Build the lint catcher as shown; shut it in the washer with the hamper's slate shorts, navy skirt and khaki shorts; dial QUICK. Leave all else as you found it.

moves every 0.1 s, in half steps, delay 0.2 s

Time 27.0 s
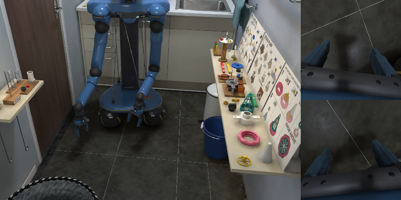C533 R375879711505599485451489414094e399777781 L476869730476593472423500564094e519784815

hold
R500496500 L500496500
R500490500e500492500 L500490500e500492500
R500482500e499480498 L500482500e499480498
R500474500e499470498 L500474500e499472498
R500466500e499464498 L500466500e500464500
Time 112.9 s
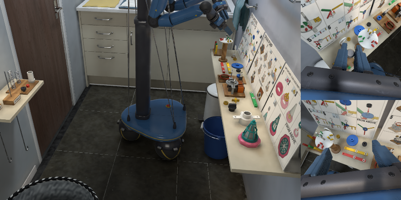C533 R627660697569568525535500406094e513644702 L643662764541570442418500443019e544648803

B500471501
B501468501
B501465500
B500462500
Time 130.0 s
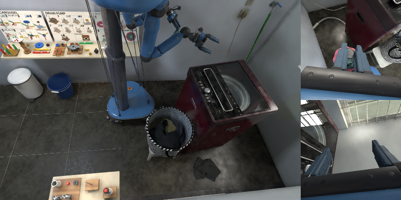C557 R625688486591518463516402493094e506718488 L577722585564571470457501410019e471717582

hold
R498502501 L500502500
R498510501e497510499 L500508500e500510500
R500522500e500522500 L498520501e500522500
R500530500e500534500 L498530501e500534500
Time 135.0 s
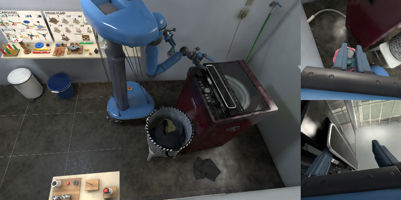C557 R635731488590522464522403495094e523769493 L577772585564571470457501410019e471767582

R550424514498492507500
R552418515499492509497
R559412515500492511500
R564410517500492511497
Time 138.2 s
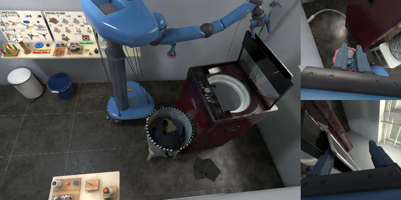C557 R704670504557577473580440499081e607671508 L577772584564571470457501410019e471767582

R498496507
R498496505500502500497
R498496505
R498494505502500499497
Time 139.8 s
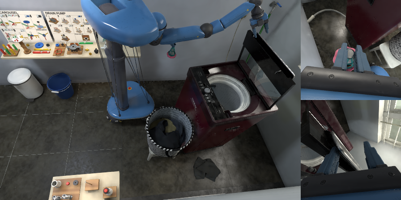C557 R704670505558577474580440498058e607671508 L577772585564571470457501410019e471767582

hold
R499498498500500500497
hold
R500498500500500500497
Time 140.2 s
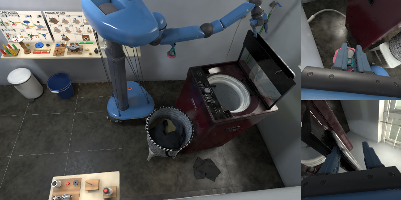C557 R704670505558577474580440498053e607671508 L577772585564571470457501410019e471767582

R500500500
R500500500499500498497
hold
R500498500500500500497
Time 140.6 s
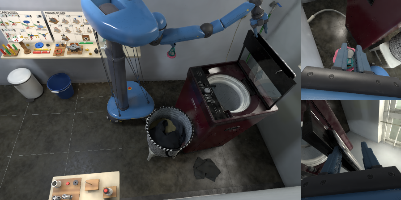C557 R704670505558577474580440499047e607671508 L577772585564571470457501410019e471767582

hold
R499500498500500500497
hold
R500500500500500500497
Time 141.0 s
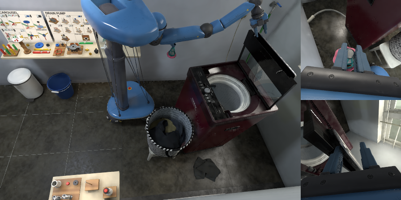C557 R704670505558577473580440499042e607671508 L577772585564571470457501410019e471767582

hold
R500498500501500497500
R499496498503492490500
R499494498505484483500
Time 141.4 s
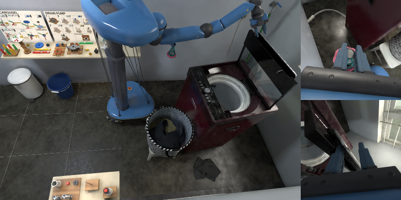C557 R704670505558577473580440499036e607671508 L577772585564571470457501410019e471767582

R499494496504482482500
R501492496504482482500
R499492496506482481500
R501492497507482483497
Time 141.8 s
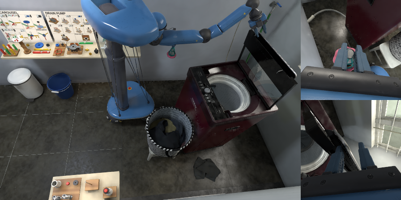C557 R704669505566572480574433503036e607682506 L577772585564571470457500410019e471767582

R517494500504486494500
R534494505503490503500
R541494507503490509500
R538494505503490509497
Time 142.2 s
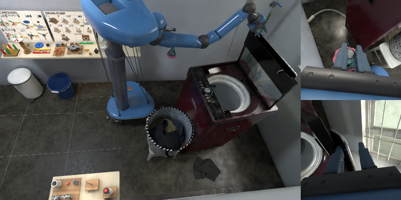C557 R705667504576564493564424510036e607689502 L577772585564571470457501410019e471767582

R522496501
R504496501
hold
hold
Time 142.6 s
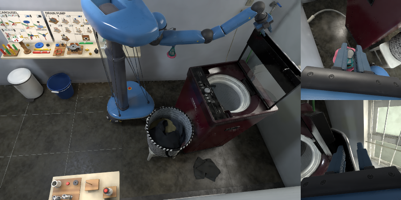C557 R713666505573568499568428513030e608676500 L577772585564571470457501410019e471767582

hold
hold
R518500504503498497500
R539498507505498492500
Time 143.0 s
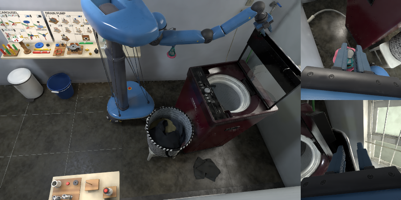C557 R713666506573568499568428513030e608676500 L577772585564571470457501410019e471767582

R546498509504498488500
R546498511504498488500
R547498513504498488500
R539494509504498488500
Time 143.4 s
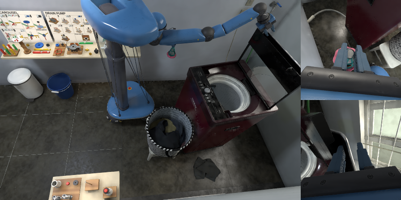C557 R720666507577564502564424512030e608671500 L577772585564571470457501410019e471767582

R510478503505498490500
R480460492504500492504
R461474480507504495500
R449498471510506498500
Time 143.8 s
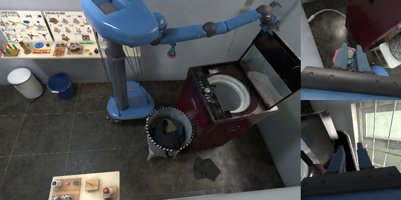C557 R727664509581558505557419510030e607664499 L577772585564571470457500410019e471767582

R445516467513508500508
R434528458515510501500
R422540449518512502504
R416542445520514503500
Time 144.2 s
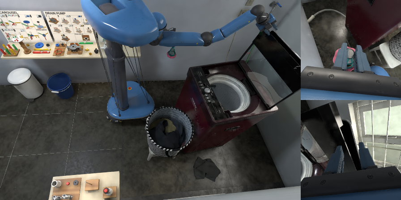C557 R718661504583555505555417504037e608683497 L577772585564571470457501410019e471767582

R415542448522514503504
R415542446520514503500
R416542445520514503504
R420542444520516501500
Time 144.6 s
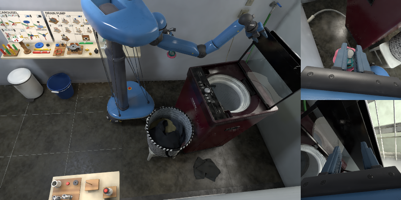C557 R699671492583555506555418484046e605704490 L577772585564571470457500410019e471767582

R421544441520518501505
R422542437517520500500
R423540434516522498505
R427540433516524498500
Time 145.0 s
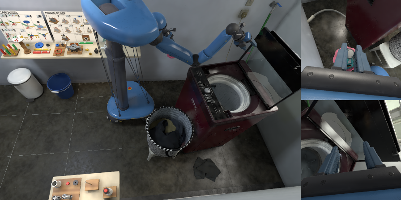C557 R681680480584554504552422466055e598720482 L577772585564571470457500410019e471767582

R428542430515524499505
R427542428514526497500
R427542428513528495505
R427542426514526497500
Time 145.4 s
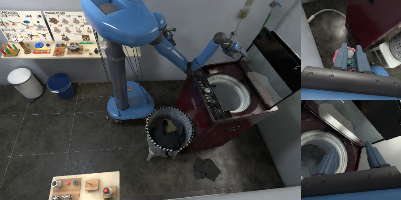C557 R664689466585553496543426448065e588733474 L577772585564571470457500410019e471767582

R427542426514526497505
R427542428514528497500
R427542428516528496505
R428544430514528497500
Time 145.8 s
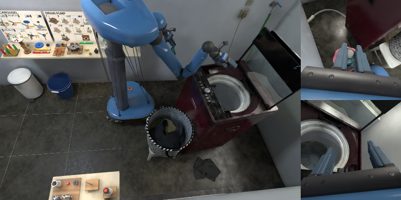C557 R648698450585551484529431434075e575744468 L577772585564571470457500410019e471767582

R429548432515528499503
R429552434516528503500
R430556436515528505503
R431560438515528505500
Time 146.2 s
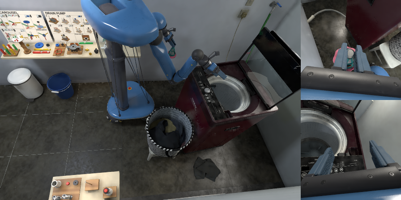C557 R632708435581551472511439422083e561753465 L577772585564571470457501410019e471767582

R431564440517530507503
R431564440518530508500
R432564442516530509503
R431566444518530508500
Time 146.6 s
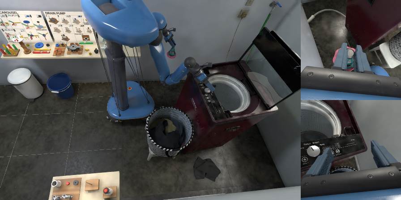C557 R616721421572558462495450414089e548760465 L577772585564571470457501410019e471767582

R430568449518530508500
R432572459517528507500
R433576469517526505500
R436578481516526503500
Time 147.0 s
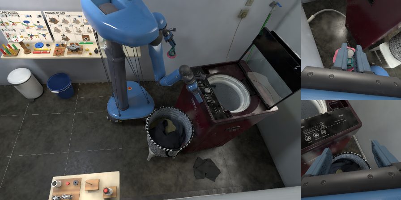C557 R601736408559568456478461411092e538763467 L577772585564571470457501410019e471767582

R439582490518524502500
R440588498517524500500
R440590505517524500500
R441590506517522500500
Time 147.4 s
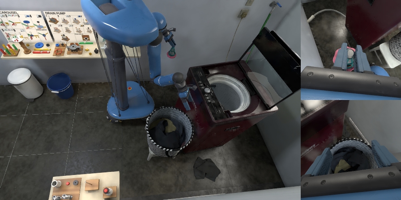C557 R588752404549574455463471412092e527767476 L577772585564571470457501410019e471767582

R447580506516520498500
R468546505508512499500
hold
R500500500
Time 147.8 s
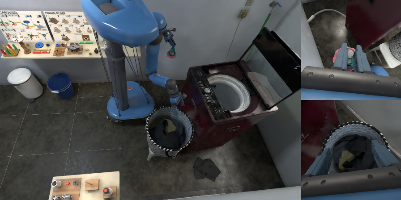C557 R574774405542581458447484417092e518769489 L577772585564571470457501410019e471767582

hold
R497510499501502502500
R486546490499504509500
R476582481495506517494
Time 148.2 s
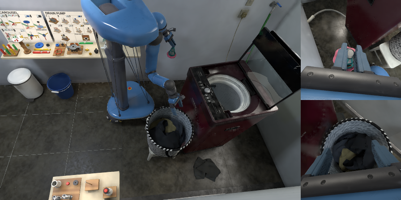C557 R572775405541581458445485418092e518769491 L577772585564571470457501410019e471767582

R473596478494508519500
R472598480496508518490
R472598480496508518500
R471598479494510519496
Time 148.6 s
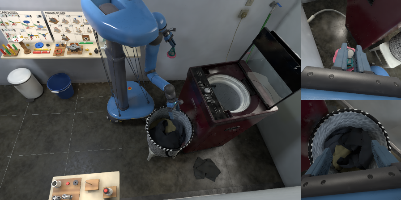C557 R568791402531584454444477421087e516769495 L577772585564571470457501410019e471767582

R471598479495510521500
R471596479495508521497
R473596478494508519500
R474594480493508517497
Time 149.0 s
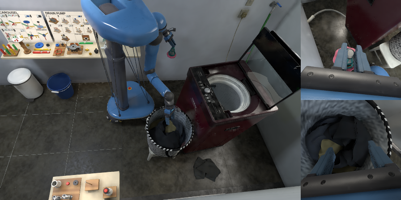C557 R562813397515586450443467425078e515769496 L577772585564571470457501410019e471767582

R477586478495508515500
R481576477496506512500
R489562476498502507500
R494554477
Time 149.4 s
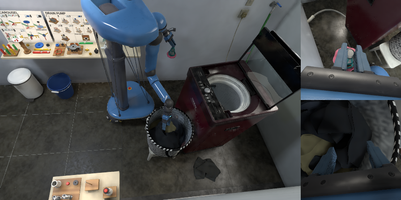C557 R556834392500585447444456430072e517769492 L577772585564571470457501410019e471767582

R497548474
R498544475
R498544475501502502500
R498540477
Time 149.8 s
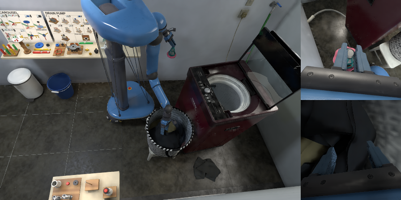C557 R554847387497584446444454431072e521769484 L577772585564571470457501410019e471767582

R500522487500500500500
hold
hold
R500498500500500500460
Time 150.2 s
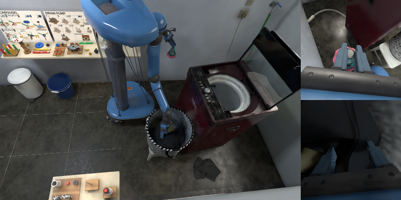C557 R554855382496584446444454431072e525768477 L577772585564571470457501410019e471767582

R500500500500500500460
R500500500500500500460
R500500500
R500500500500500500460
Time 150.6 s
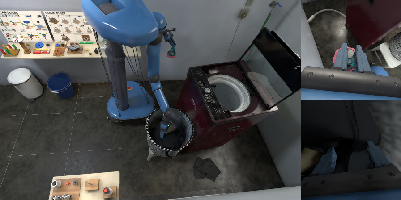C557 R554855382496584446444453431072e525768477 L577772585564571470457501410019e471767582

R500500500500500500460
R500500500500500500490
R500500500500500500491
R500500500500500500495
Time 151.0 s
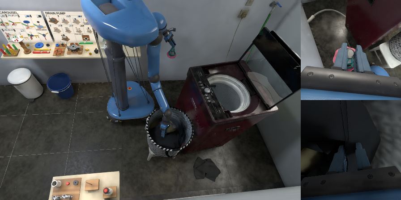C557 R554855382496584446444453431018e524768477 L577772585564571470457501410019e471767582

hold
hold
hold
hold
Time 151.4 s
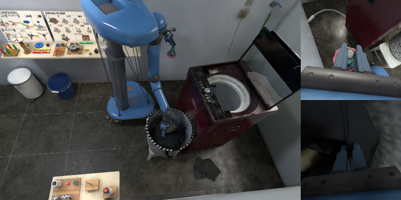C557 R554855382496584446444453431014e524768477 L577772585564571470457501410019e471767582

hold
hold
hold
hold
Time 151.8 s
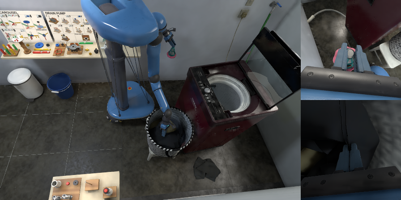C557 R554855382496584446444453431006e524768477 L577772585564571470457501410019e471767582

hold
hold
R502502499
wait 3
R503480501
R505460502
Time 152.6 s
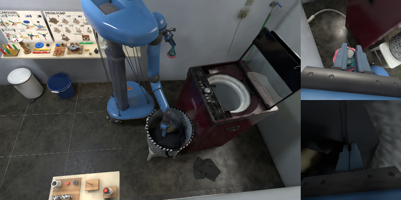C557 R554855382496584446444453431006e525768477 L577772585564571470457501410019e471767582

R505454502
R505454502
R507450502499498498500
R508448504
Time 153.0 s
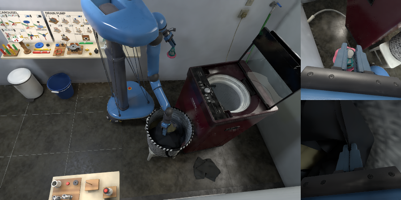C557 R555847383496584446444453431006e523768480 L577772585564571470457501410019e471767582

R512440504500500494500
R517432505500498489500
R517428507500498487500
R519426506500498487500
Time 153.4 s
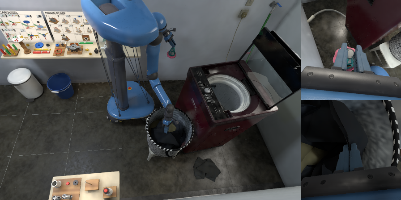C557 R558834384500584446443455431006e521769484 L577772585564571470457501410019e471767582

R520426508499496485500
R520426508499496485500
R520424508500498487500
R520424508500498487500
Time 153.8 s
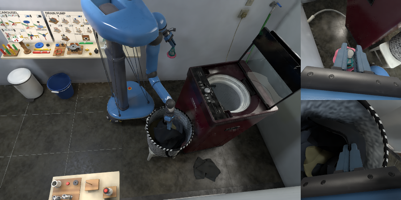C557 R562818385510583446441461430005e519769488 L577772585564571470457501410019e471767582

R520424508499498485500
R518426508499498485500
R518424508500496487500
R519424506502496487500
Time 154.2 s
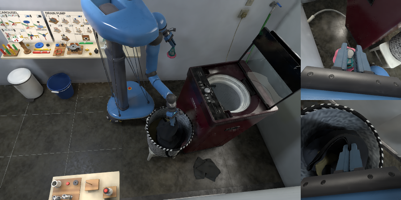C557 R566801387519582445438467429005e519769489 L577772585564571470457501410019e471767582

R519424506501498485500
R520422508499498485500
R519422510500496487500
R516428509500496487500
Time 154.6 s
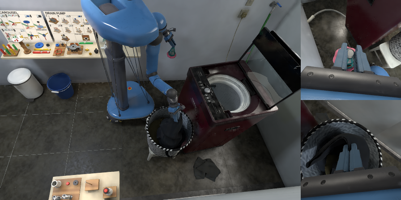C557 R571785389529579446437473427005e520769487 L577772584564571470457501410019e471767582

R510454505
hold
hold
hold
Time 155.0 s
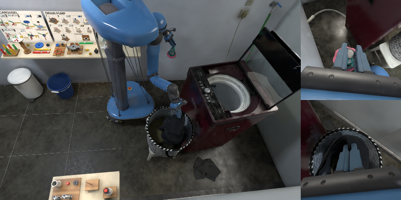C557 R574773390535577446436477426005e522769483 L577772585564571470457501410019e471767582

hold
hold
hold
hold
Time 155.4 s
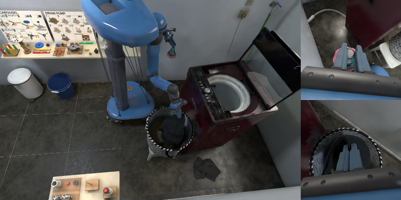C557 R574773390535577446436477426005e522769483 L577772584564571470457501410019e471767582

hold
hold
hold
hold
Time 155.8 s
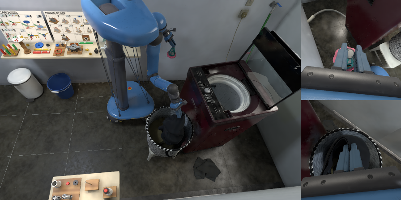C557 R574773390535577446436477426005e522769483 L577772584564571470457501410019e471767582

hold
hold
hold
hold
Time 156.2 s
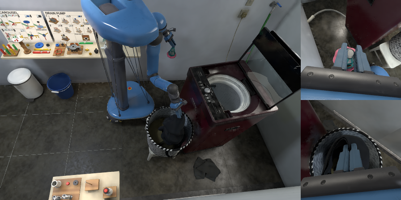C557 R574773390535577446436477426005e522769483 L577772585564571470457501410019e471767582

hold
hold
hold
hold
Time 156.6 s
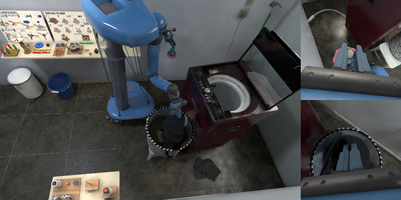C557 R574773390535577446436477426005e522769483 L577772584564571470457501410019e471767582

hold
hold
hold
hold
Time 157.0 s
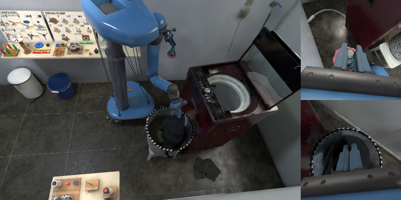C557 R574773390535577446436477426005e522769483 L577772585564571470457501410019e471767582

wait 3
R502450495494500496500
R506404487487500492500
R507386485484498491500
R508390487485498493500
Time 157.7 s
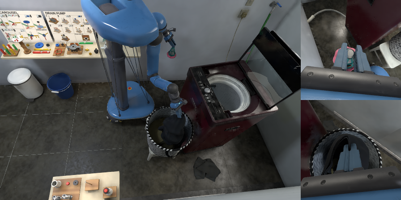C557 R574773390535577446436477426004e522769481 L577772585564571470457501410019e471767582

R507390485485498493500
R507390485484498491500
R510390486484498491500
R512390487485498493500
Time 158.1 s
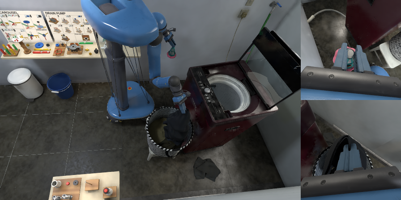C557 R576745386541566437436472429004e528766470 L577772585564571470457501410019e471767582

R517390488484498491500
R521392488484496491500
R528394488484494491500
R529394487484494491500
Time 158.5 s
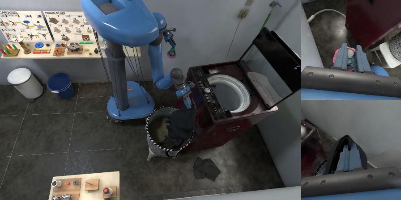C557 R579722383545556431435468431004e536760455 L577772584564571470457501410019e471767582

R531392487484494491500
R534394488484494491500
R538398493484494491500
R537408497485494493500
